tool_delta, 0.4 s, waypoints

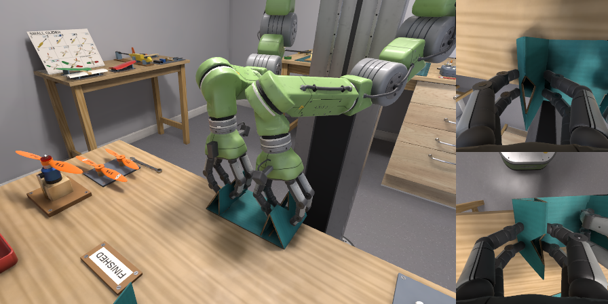R 9 380 512, 11 99 -9, 80 -14 -59, 22, tips 19 -20 145, 18 18 144, -18 19 144, -18 -21 145. L 128 388 440, 19 97 -15, -78 24 57, 37, tips 18 26 146, 18 -28 147, -18 -27 147, -18 25 147. Base. Camera 418, 0 48 88, 100 -1 0

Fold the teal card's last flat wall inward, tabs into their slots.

R502498509500501500485t500510496i500486495m500484494r500518493 L500500504499500500467t500487496i500523493m500522493r500479493 B500500500
